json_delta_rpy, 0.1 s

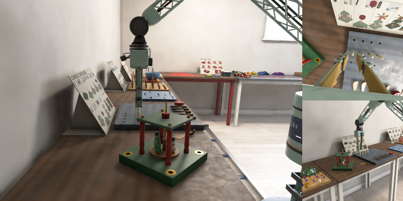R 934 -6 136, 0 0 -100, 2 -100 0, 36. Camera 917 1035 381, -4 -97 -22, -100 3 3

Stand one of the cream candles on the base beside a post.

{"arm": {"position": {"x": 0.0, "y": 0.7, "z": -4.1}, "grip": 0.16}}
